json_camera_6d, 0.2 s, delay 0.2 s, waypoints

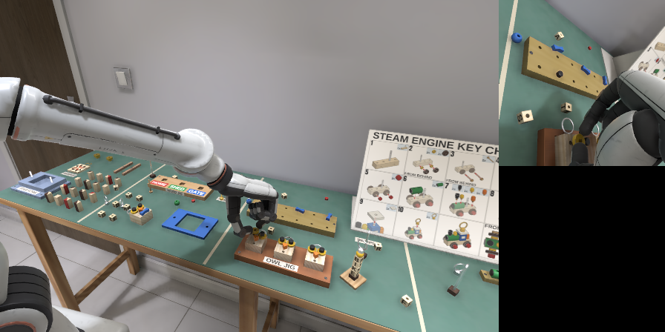R 18 176 701, 17 95 26, 80 -29 53, 4, tips 24 48 155, 25 84 157, 9 64 90, -14 60 81, -31 59 73. Camera 530, 2 -89 -45
{"arm": {"position": [0.018, 0.176, 0.701], "rotation": [-0.576, -0.120, 0.808, 0.799, -0.292, 0.526], "gripper": 0.004, "thumb": [0.024, 0.048, 0.155], "index": [0.025, 0.084, 0.157], "middle": [0.009, 0.064, 0.090], "ring": [-0.014, 0.060, 0.081], "little": [-0.031, 0.059, 0.073]}}

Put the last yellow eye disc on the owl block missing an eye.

{"arm": {"position": [0.018, 0.176, 0.701], "rotation": [-0.576, -0.119, 0.809, 0.799, -0.293, 0.525], "gripper": 0.000, "thumb": [0.024, 0.050, 0.154], "index": [0.026, 0.082, 0.156], "middle": [0.009, 0.063, 0.095], "ring": [-0.014, 0.059, 0.085], "little": [-0.030, 0.058, 0.076]}}
